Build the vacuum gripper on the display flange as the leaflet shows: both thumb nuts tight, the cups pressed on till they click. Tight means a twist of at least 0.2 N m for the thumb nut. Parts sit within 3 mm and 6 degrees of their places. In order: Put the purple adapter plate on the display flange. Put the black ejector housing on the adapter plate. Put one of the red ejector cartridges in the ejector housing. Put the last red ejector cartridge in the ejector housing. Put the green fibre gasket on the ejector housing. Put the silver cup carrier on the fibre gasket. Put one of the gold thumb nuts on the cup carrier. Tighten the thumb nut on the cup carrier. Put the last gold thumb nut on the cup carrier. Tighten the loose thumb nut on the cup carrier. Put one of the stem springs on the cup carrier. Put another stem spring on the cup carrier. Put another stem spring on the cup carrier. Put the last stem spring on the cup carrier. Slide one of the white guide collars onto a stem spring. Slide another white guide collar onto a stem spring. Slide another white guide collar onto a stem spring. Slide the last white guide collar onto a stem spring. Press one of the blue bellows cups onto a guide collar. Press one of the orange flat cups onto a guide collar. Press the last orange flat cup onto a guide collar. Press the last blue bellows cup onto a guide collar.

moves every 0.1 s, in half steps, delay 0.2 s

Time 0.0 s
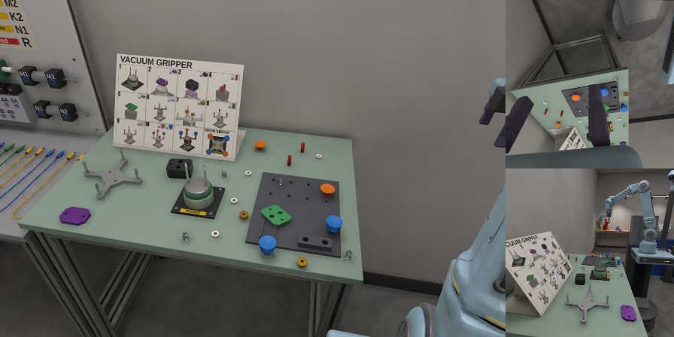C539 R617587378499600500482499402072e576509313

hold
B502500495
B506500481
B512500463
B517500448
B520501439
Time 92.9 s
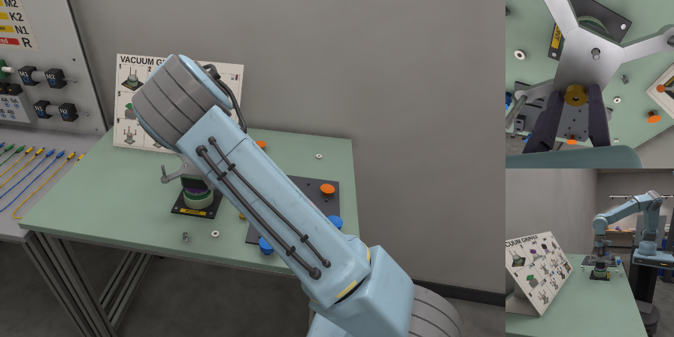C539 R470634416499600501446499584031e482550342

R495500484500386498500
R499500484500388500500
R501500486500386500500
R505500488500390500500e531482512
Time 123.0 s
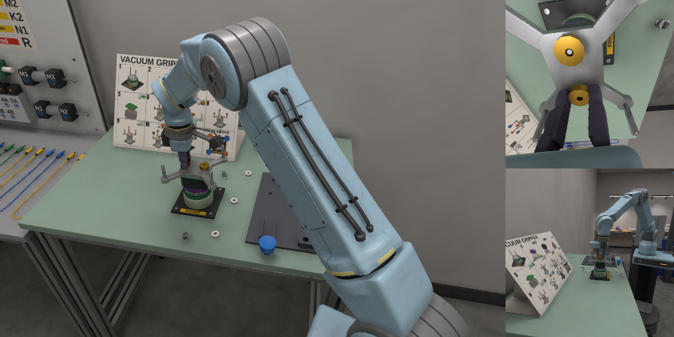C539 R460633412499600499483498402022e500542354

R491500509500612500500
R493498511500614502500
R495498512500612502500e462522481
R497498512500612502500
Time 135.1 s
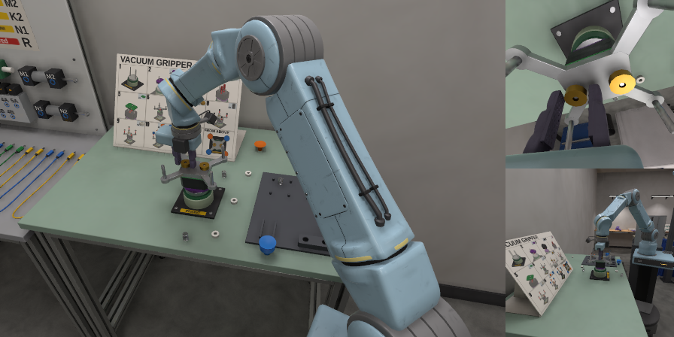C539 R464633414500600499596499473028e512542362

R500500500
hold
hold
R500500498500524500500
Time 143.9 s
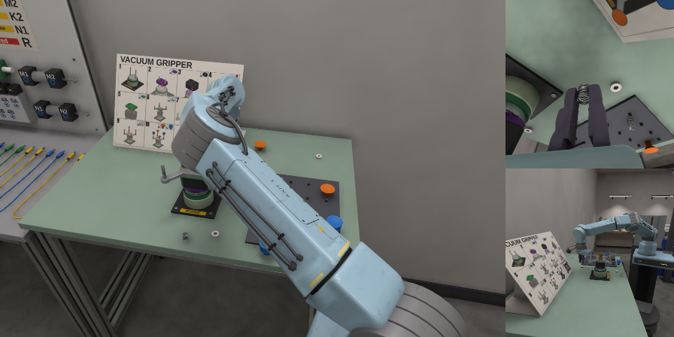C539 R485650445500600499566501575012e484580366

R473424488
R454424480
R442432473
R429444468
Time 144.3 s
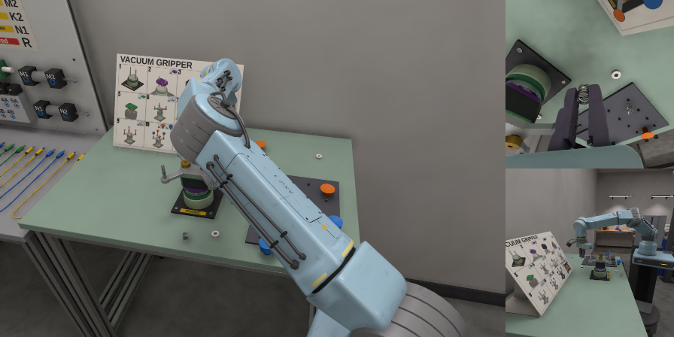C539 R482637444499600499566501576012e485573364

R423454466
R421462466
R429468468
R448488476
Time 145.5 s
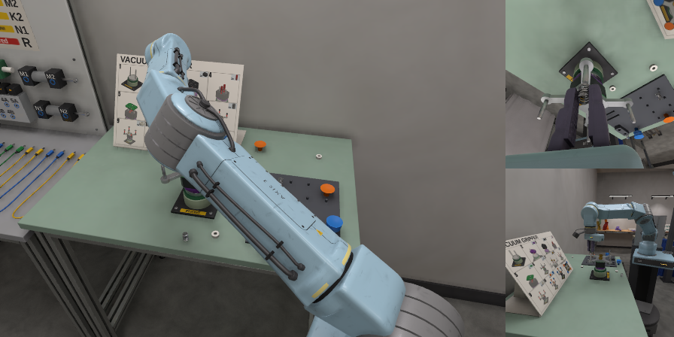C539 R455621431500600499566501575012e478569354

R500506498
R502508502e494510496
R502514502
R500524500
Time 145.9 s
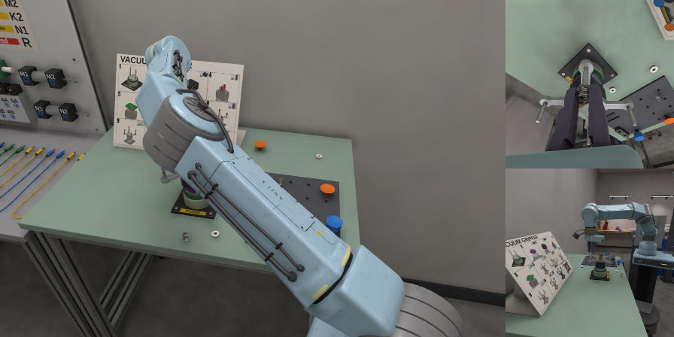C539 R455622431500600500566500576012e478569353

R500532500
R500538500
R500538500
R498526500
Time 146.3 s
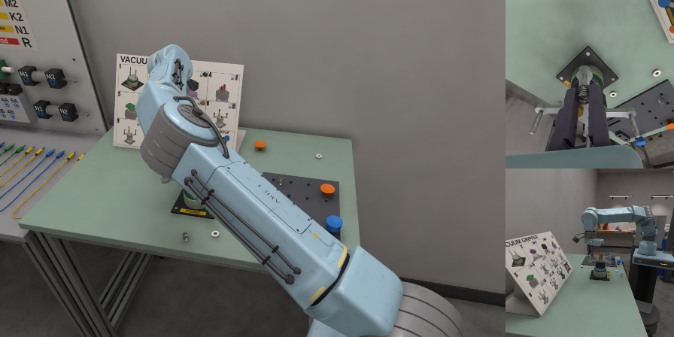C539 R455628432500600500566500575012e476572353

R498514500
hold
hold
hold
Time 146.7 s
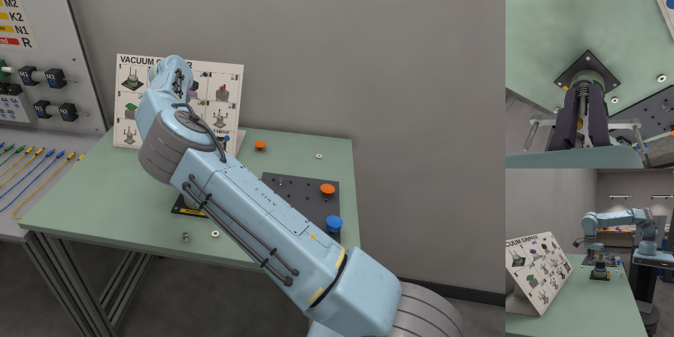C539 R455633432500600500566500575012e475575353

R500502500500500500514
R500502500500500500508
R500500500
hold
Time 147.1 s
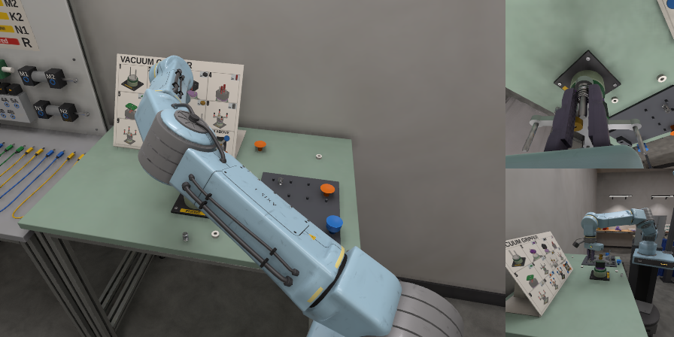C539 R455633432500600500566501575020e475575353

hold
R502500502
R504488504
R502466504
R508450501500500502505
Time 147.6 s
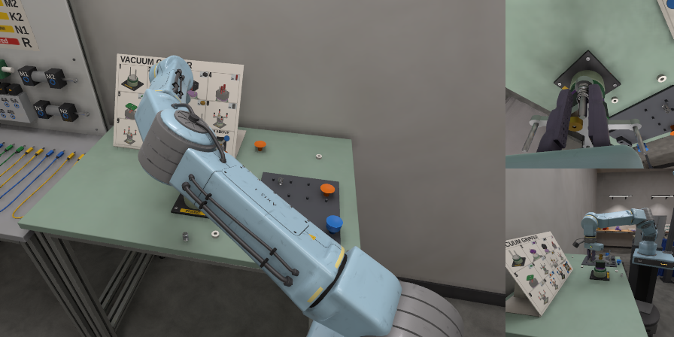C539 R455633432500600500566501575020e475575353

R522446500
R550460500
R584478501
R604494502
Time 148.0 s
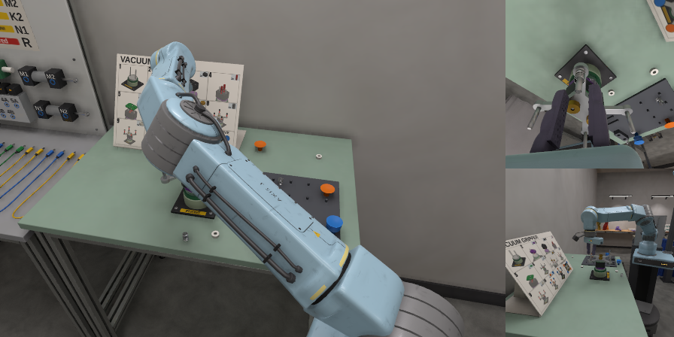C539 R457624432499600500566501576025e477570353

R608500501
R606500501500500498500
R608500501500500498503e523476508
R608504501
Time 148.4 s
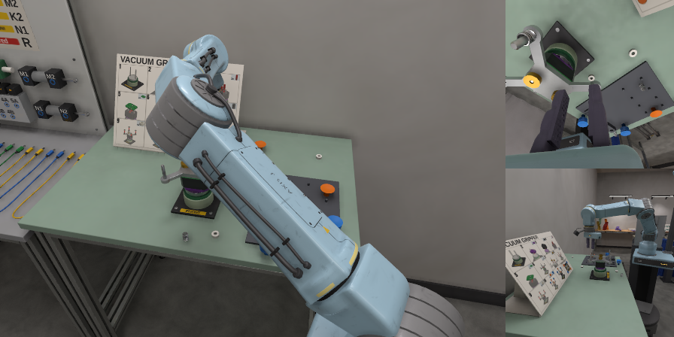C539 R478621433499600500565501576025e481560352

R608512501500502498497
R604524500
R600538500
R586558501
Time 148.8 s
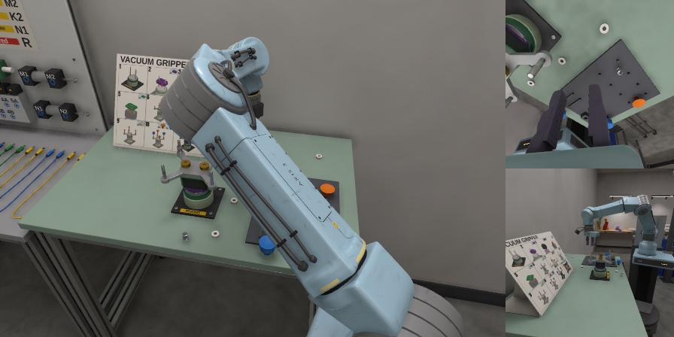C539 R501623433499600500566500575028e487555354

R570576500
R548588500
R532596501500500500500
R516586501
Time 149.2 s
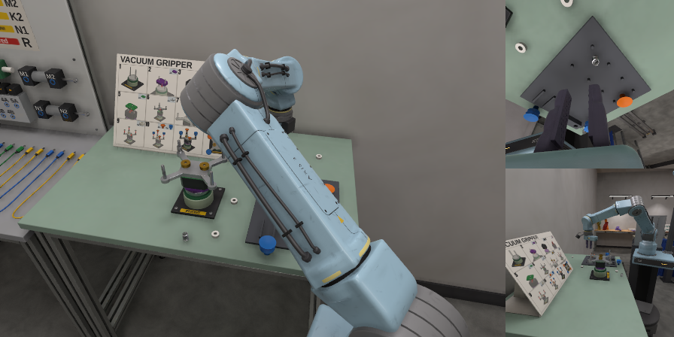C539 R519632433499600500566500575022e492557361

R506568500
R502540500
R500516500
hold
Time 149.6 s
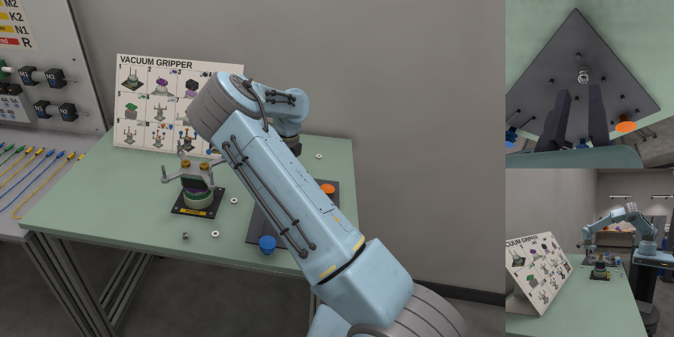C539 R525653433500600500566501575022e492567367

hold
hold
R500506500498498500500
R498512500e494516502
R500518500e494518502
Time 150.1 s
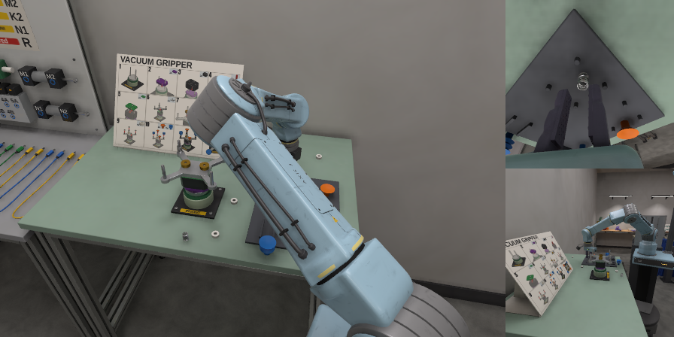C539 R525655433499600500566501575022e492568368

R498518500
R500518500
R500518500500500500494
R500512498
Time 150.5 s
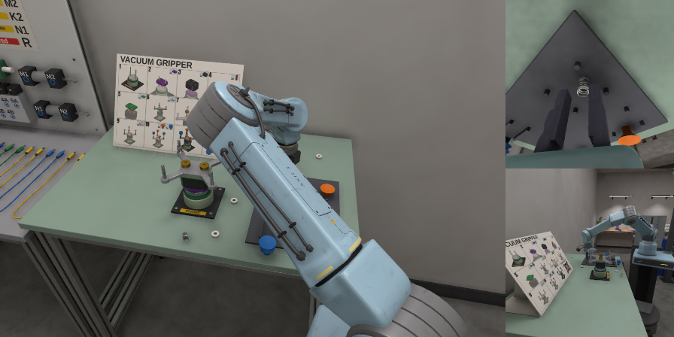C539 R525658433499600499565501576022e491571369

hold
hold
R498500500500500500490
hold
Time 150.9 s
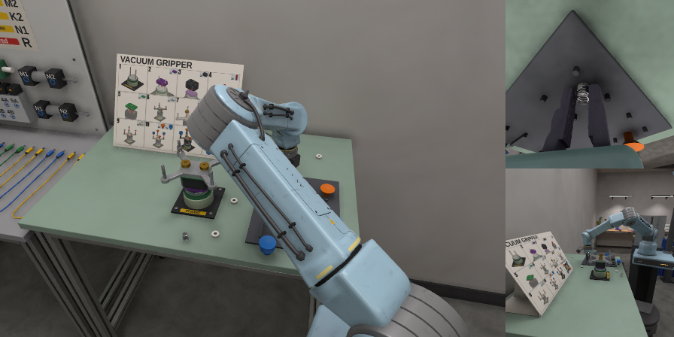C539 R525661433499600499565501576016e491572369

hold
hold
R500498500
R500486500
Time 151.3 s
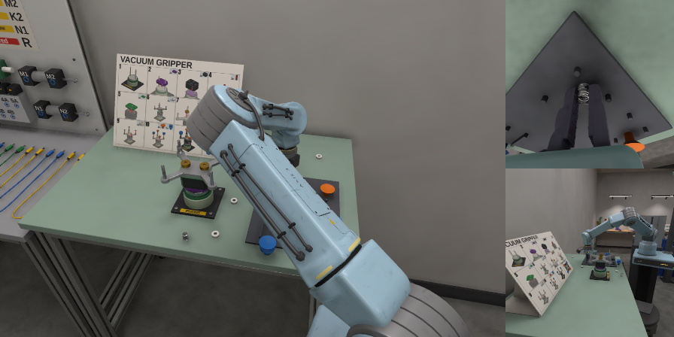C539 R525661433499600499565501576013e491572369

R500470500
R496456498
R492452499
R488458497
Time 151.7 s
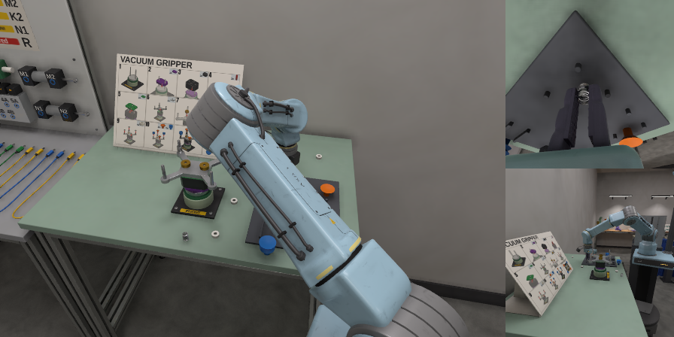C539 R525659433499600499565501576013e491570368

R490470497
R494482498
hold
hold
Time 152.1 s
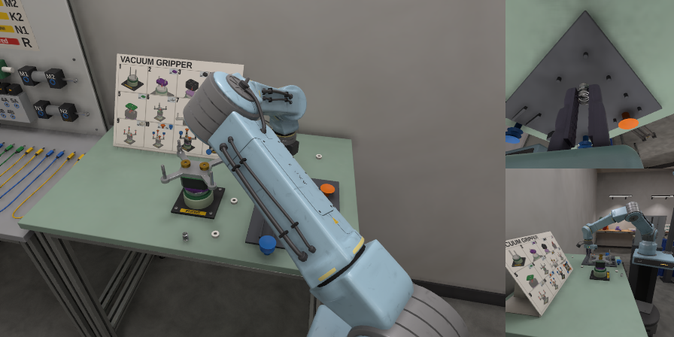C539 R523649432499600499565501576013e491565365

hold
R496480500
R488460499
R463446495
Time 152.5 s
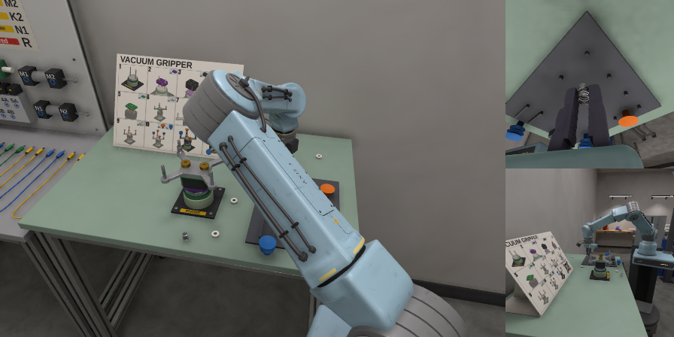C539 R522647432499600499565501576013e491564365

R441444491
R425444488
R417446489
R415450487
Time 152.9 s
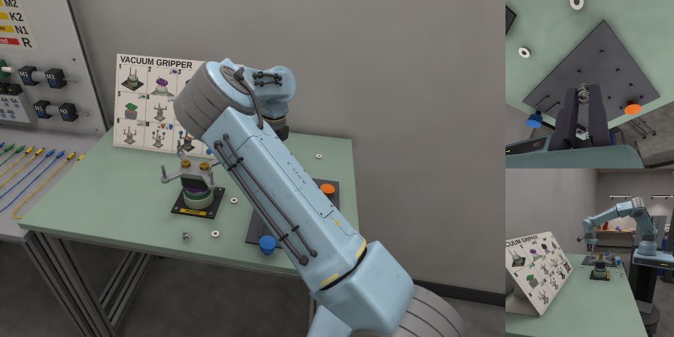C539 R515637431500600499565501576013e489559359

R417450487
R421450488
R429458490500502500500
R447480492
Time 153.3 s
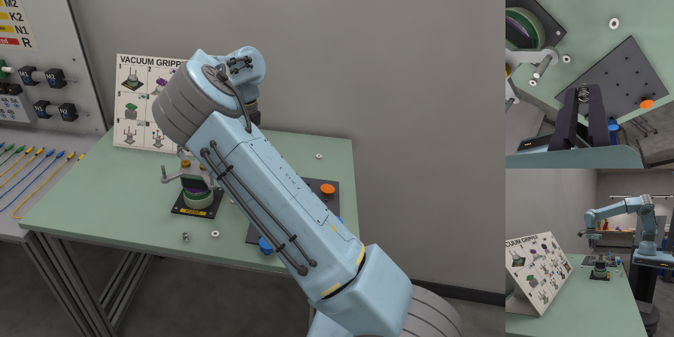C539 R495624428500600499565501576013e484556351

R467502495
R484508499
hold
hold
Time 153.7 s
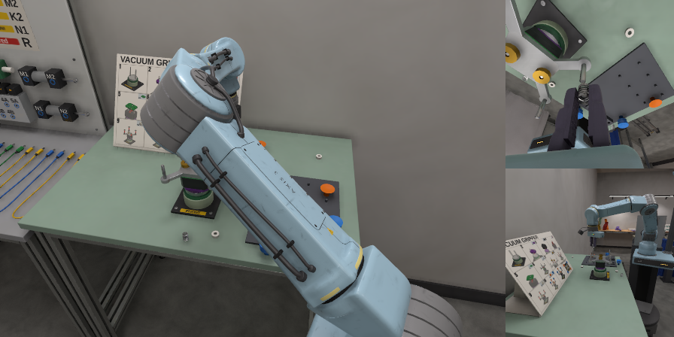C539 R485621427500600499566501575013e481556347

hold
R500504500500498500500
R500508500
R500510500
R500512500
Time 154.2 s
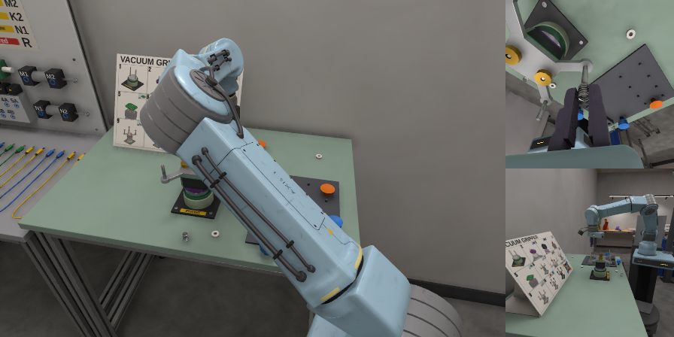C539 R484622427500600499565501576013e481556347

R500524500
R500534500
R500538500
R500538500e486524505
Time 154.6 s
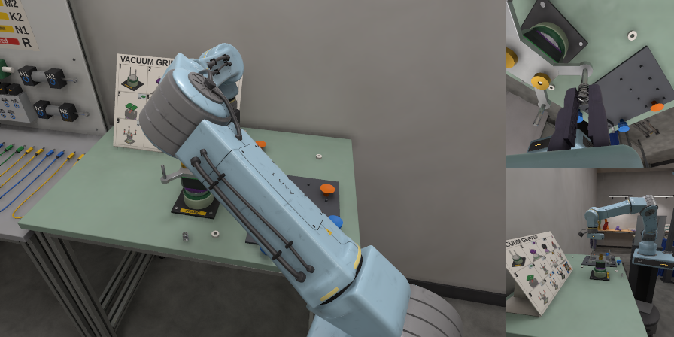C539 R484625427500600499565501576013e480558347

R500528500
R500514500
R500504500
hold
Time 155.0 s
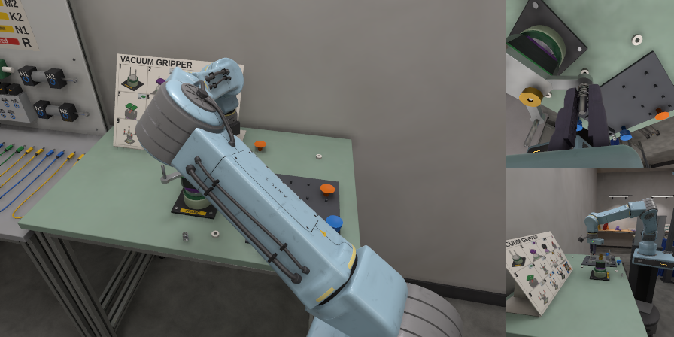C539 R484633427500600499565501576013e478562348

hold
R500500500500500500514
R500500500500500500508
hold
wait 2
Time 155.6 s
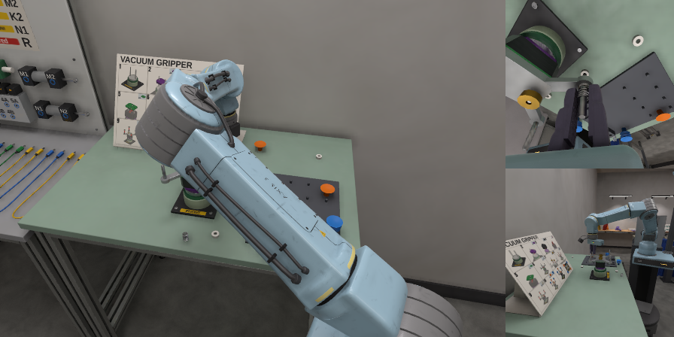C539 R484633427500600499565501576013e478562348

hold
hold
R502500502
R502496502
R502478502
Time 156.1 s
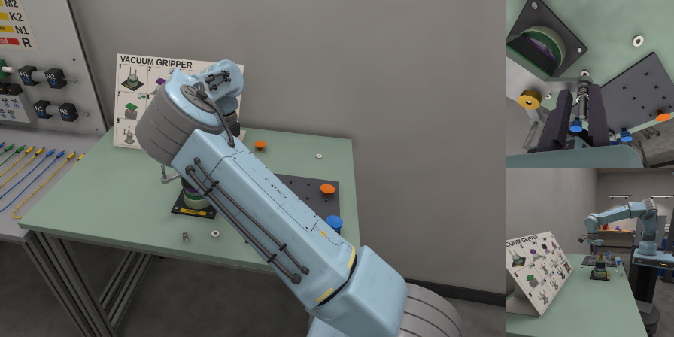C539 R484633427500600499565501576021e478562348

R504458500500500500505
R515452491500494502500
R530464479502488502500
R553490462504480504497
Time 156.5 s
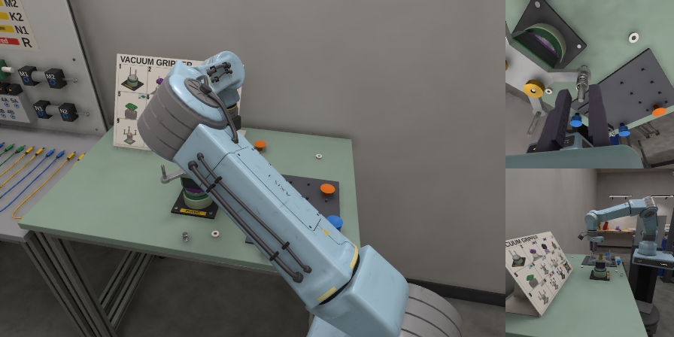C539 R485627427500600499565501576025e479560348

R572518448504472506500
R583530441505468508500
R585532439503468508507
R583530439502468506500e542454495
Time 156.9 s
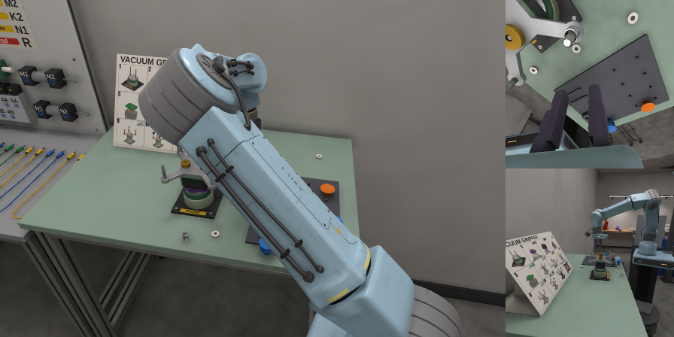C539 R496626419496600501553501585026e484549342

R583532439502466506500e548456500
R583532437501466508500e559456509
R583530439501468508500
R583530439500468506500
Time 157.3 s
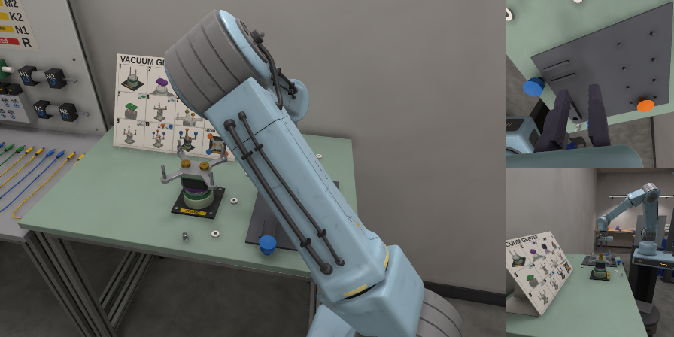C539 R516633404489599502527501596023e493538341

R583530437500468506500
R581530439501468508500
R583530439499468508500
R585530437499466508500
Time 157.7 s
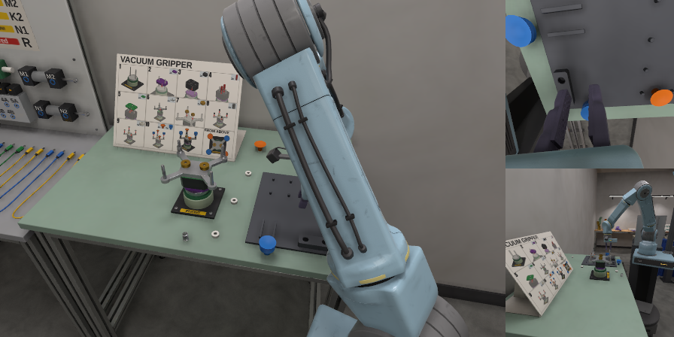C539 R535640391483599500503500600023e509530345

R583532437499466508500
R577534440498470506500
R568538444496472504500
R541542461496480504500
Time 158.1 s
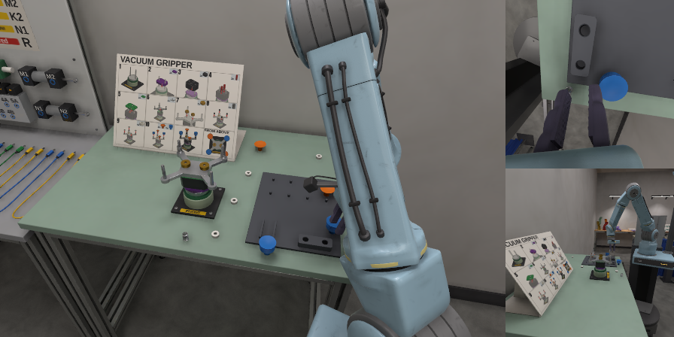C539 R551646379477597496481500598023e527528354

R514542481
R501526492500498500500
R500508498
hold
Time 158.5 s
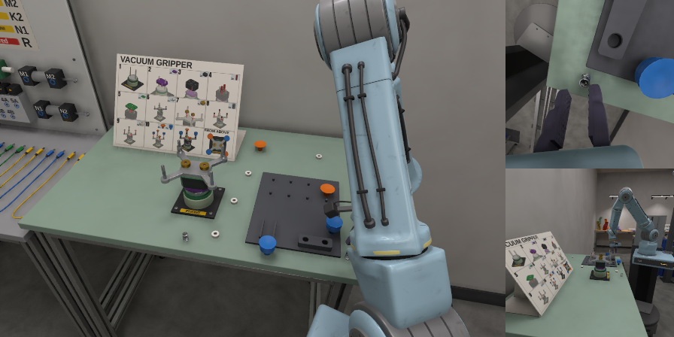C539 R560655370475596491467501594023e537533363

hold
hold
hold
R498506500500498498500
R494514502
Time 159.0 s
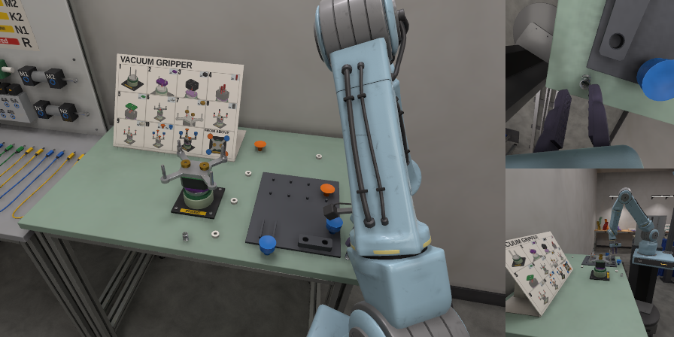C539 R560656370475596491467500594023e538533364

R494518502
R496518500
R496520498e493518517
R494518496500500500494
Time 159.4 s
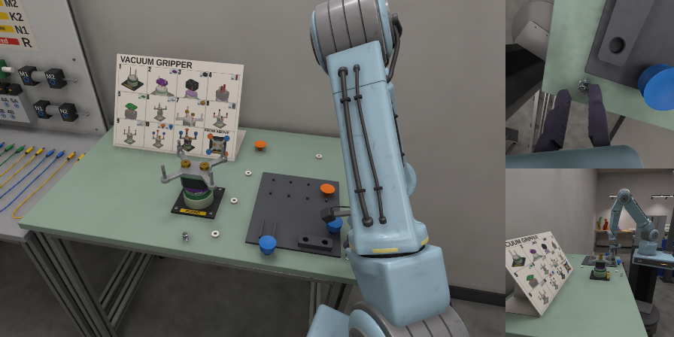C539 R559659371476597491466501594023e537535366

R496510498
R500502498
hold
hold
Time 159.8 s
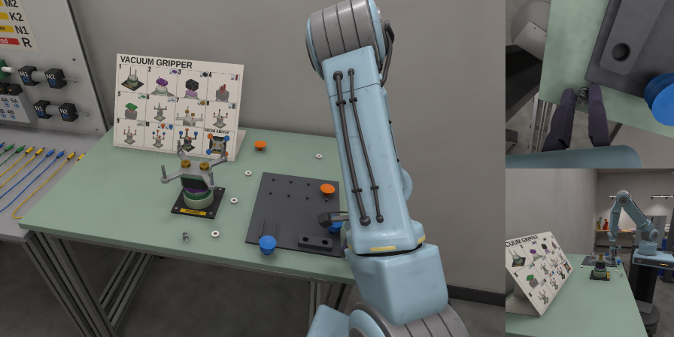C539 R558662370476597491466501594017e536538369

R500500500500500500490
hold
hold
hold
R502498500
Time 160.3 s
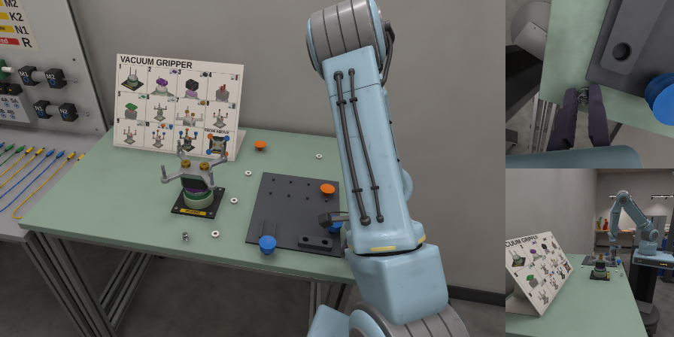C539 R558662370476597491466501594014e536538369

R504482502
R502462506
R483450511
R461450517
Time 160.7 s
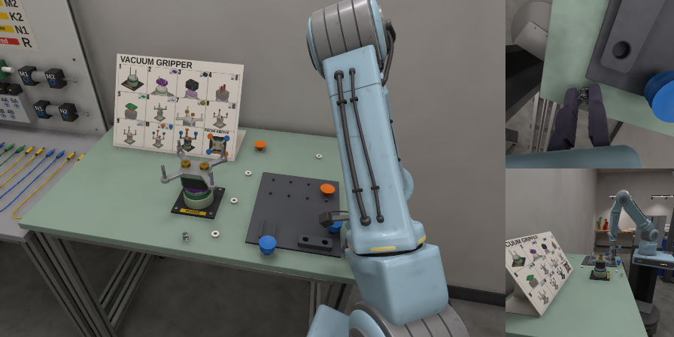C539 R559660370476597491466501594013e536537367

R455462518
R463478515
R479492510
hold
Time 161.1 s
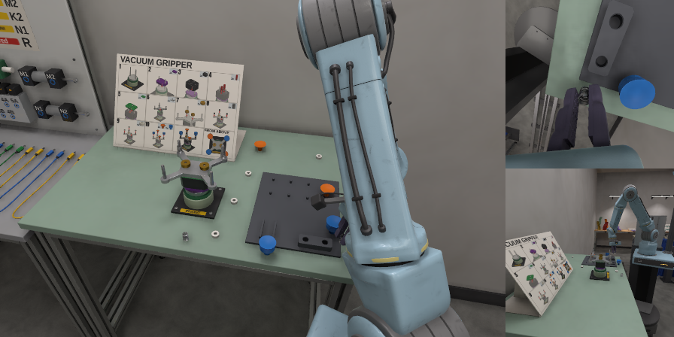C539 R554651373476597491466501594013e530529357

hold
hold
R479490508
R453478516
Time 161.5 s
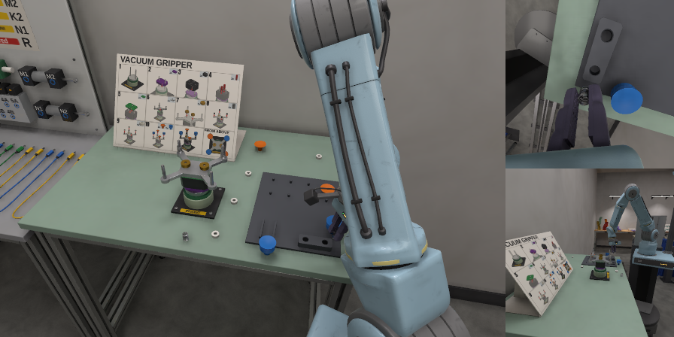C539 R550649374476597491466501594013e528529356

R428468524
R412462531
R404460534500500502500
R400458534
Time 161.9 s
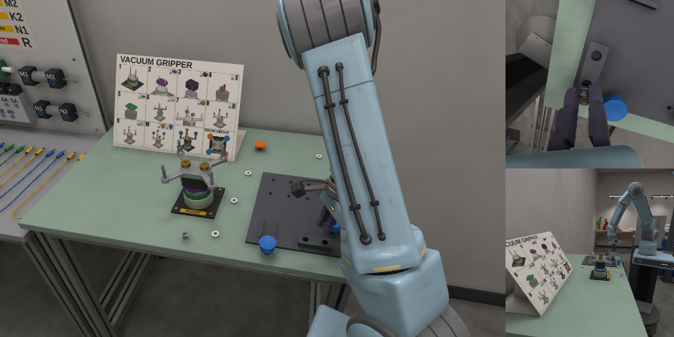C539 R541645377477597491466501594013e523527350

R400458534
R402458534
R402456534
R404458534
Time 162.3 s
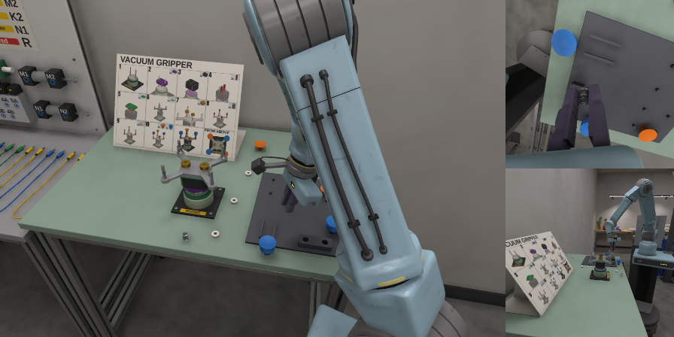C539 R519636385476597490466501594013e513524339

R404458534502500502500
R402458534
R402458534e461518487
R408464532
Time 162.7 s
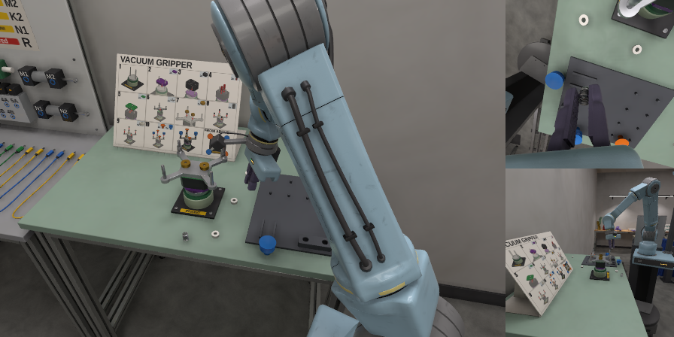C539 R498626392476597491466501594013e506525333

R434484523
R457502516
R481508508
hold
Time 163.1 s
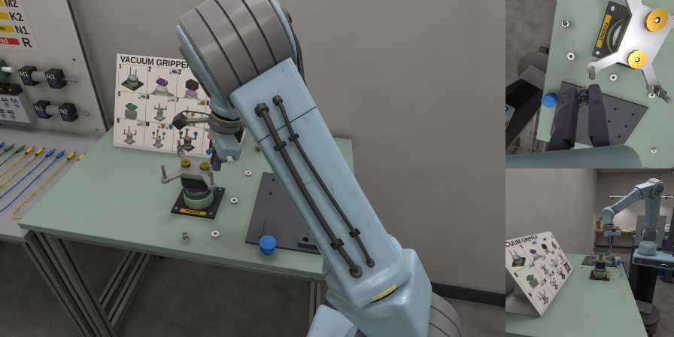C539 R479619398476597491466500594013e499529332

hold
hold
hold
R500504500
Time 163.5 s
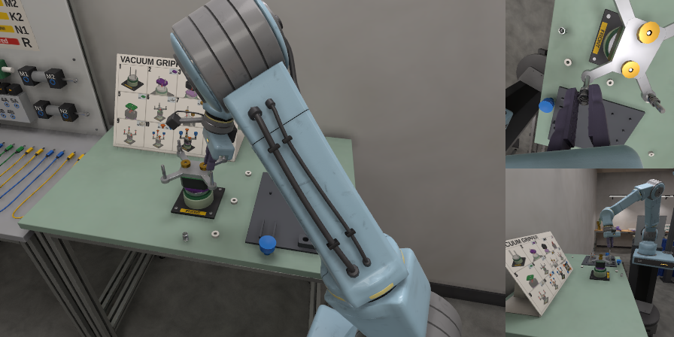C539 R477620399475597491467500594013e497531333

R500510498500502498500
R500512498
R500514500
R502522502
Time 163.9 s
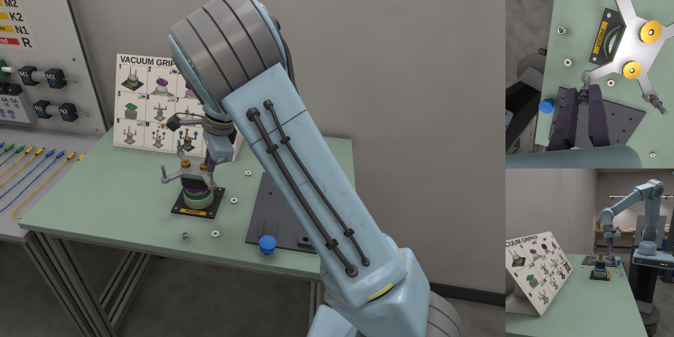C539 R477621399476597491467500594013e497531333

R500534500
R500538500
R500536500
R500526500
